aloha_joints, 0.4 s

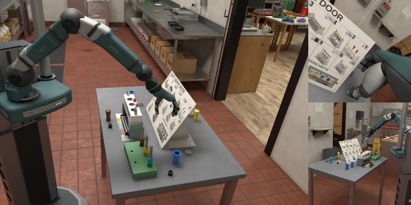R joints -42 39 92 12 0, 530 448 1065, 0 0 -100, 74 67 0, 60, tips 15 9 124, 21 84 125, 4 85 125. Torso joints 748. Base. Camera 1157 -431 1714, -55 68 -49, 75 65 7
[-0.738, 0.672, 1.605, 0.216, 0.005, 0.63, 0.015, 0.009, 0.124, 0.021, 0.084, 0.125, 0.004, 0.085, 0.125, 0.748, 0.000, 0.000, 0.000]

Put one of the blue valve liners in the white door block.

[-0.600, 0.884, 1.340, 0.268, -0.001, 0.62, 0.015, 0.010, 0.124, 0.021, 0.085, 0.125, 0.004, 0.085, 0.125, 0.748, 0.000, 0.000, 0.000]
